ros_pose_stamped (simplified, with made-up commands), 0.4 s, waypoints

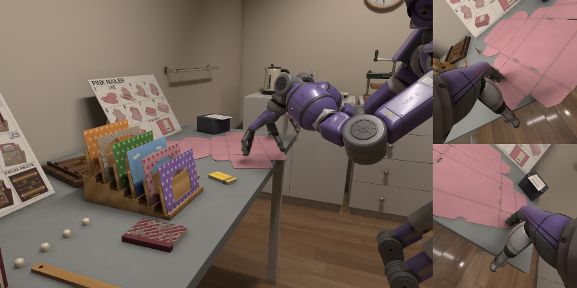R 545 -216 842, -17 -2 -99, 98 -6 -17, 96, tips 15 -12 123, 21 106 124, 4 104 126, -13 107 122. L 566 123 852, -18 0 -98, -98 2 18, 96, tips 15 12 123, 21 -106 124, 4 -105 126, -13 -107 122. Base. Camera 400 1109 1146, 31 -91 -27, -95 -32 0
right_pose: {position: {x: 0.5450, y: -0.2156, z: 0.8419}, orientation: {x: -0.725, y: -0.684, z: 0.070, w: 0.049}}
right_gripper: {position: 0.0960}
right_thumb: {thumb_x: 0.0150, thumb_y: -0.0123, thumb_z: 0.1230}
right_index: {index_x: 0.0211, index_y: 0.1057, index_z: 0.1242}
right_middle: {middle_x: 0.0043, middle_y: 0.1042, middle_z: 0.1256}
right_ring: {ring_x: -0.0125, ring_y: 0.1067, ring_z: 0.1216}
left_pose: {position: {x: 0.5658, y: 0.1231, z: 0.8522}, orientation: {x: 0.697, y: -0.712, z: -0.062, w: 0.064}}
left_gripper: {position: 0.0960}
left_thumb: {thumb_x: 0.0150, thumb_y: 0.0123, thumb_z: 0.1230}
left_index: {index_x: 0.0211, index_y: -0.1057, index_z: 0.1242}
left_middle: {middle_x: 0.0040, middle_y: -0.1045, middle_z: 0.1255}
left_ring: {ring_x: -0.0125, ring_y: -0.1069, ring_z: 0.1215}
base: {forward: 0.0000, left: 0.0000, turn_left: 0.000}

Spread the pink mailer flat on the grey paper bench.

right_pose: {position: {x: 0.5762, y: -0.2516, z: 0.8390}, orientation: {x: -0.713, y: -0.695, z: 0.092, w: 0.007}}
right_thumb: {thumb_x: 0.0149, thumb_y: -0.0120, thumb_z: 0.1231}
right_index: {index_x: 0.0211, index_y: 0.1056, index_z: 0.1243}
right_middle: {middle_x: 0.0043, middle_y: 0.1059, middle_z: 0.1252}
right_ring: {ring_x: -0.0126, ring_y: 0.1067, ring_z: 0.1216}
left_pose: {position: {x: 0.6106, y: 0.1421, z: 0.8616}, orientation: {x: 0.736, y: -0.671, z: -0.063, w: 0.069}}
left_thumb: {thumb_x: 0.0150, thumb_y: 0.0120, thumb_z: 0.1231}
left_middle: {middle_x: 0.0040, middle_y: -0.1059, middle_z: 0.1255}
base: {forward: 0.0001, left: -0.0001, turn_left: 0.000}
